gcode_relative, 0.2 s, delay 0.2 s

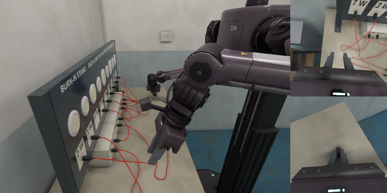R 371 -582 17, -18 -51 -84, -94 34 0, 12. L 466 345 258, 41 0 -91, 0 -100 0, 30. Base. Camera 495 669 596, -3 -90 -43, -100 3 -1

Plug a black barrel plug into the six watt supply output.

T1 G91 G1 X-0.1 Y2.7 Z8.5 A0.0 B0.1 C0.7 S0.0
